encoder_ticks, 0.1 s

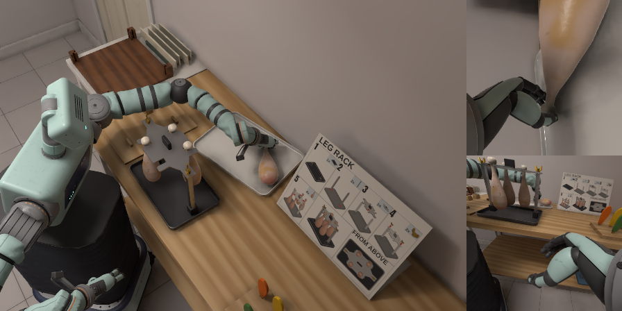R joints -17 77 43 132 145 -76 26, 342 -276 70, -33 50 -80, 84 55 0, 46, tips 12 10 105, 18 68 105, 4 69 105. L joints 93 59 -70 75 74 -100 73, 710 350 23, -10 51 -85, -98 -20 0, 22, tips 13 -20 104, 18 -53 105, 3 -56 105. Torso joints 112. Base. Camera 815 -722 1262, -13 62 -77, 98 20 0
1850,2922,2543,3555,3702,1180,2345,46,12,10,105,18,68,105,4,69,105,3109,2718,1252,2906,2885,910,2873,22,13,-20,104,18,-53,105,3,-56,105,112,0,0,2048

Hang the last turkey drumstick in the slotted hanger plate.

1850,2922,2543,3555,3701,1180,2346,46,13,9,105,18,68,105,4,69,105,3117,2705,1246,2914,2940,797,2997,7,14,-34,101,17,-45,102,4,-50,103,112,0,0,2048
